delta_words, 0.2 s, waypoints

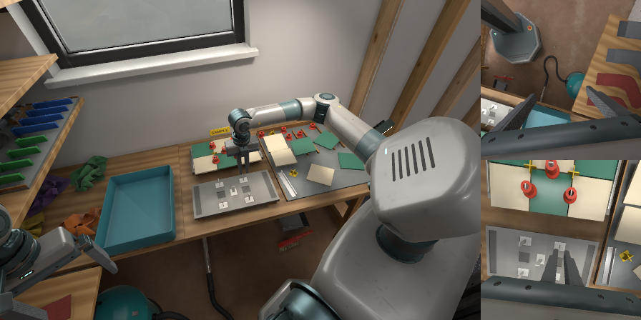R -30 711 653, 0 100 1, 97 0 22, 15. L -372 502 137, 0 100 0, -76 0 -65, 128. Base. Camera 817, -4 70 71, 100 6 0

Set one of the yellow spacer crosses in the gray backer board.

R right 44 up 30 away 9 tipaway 0 open 17 L right 0
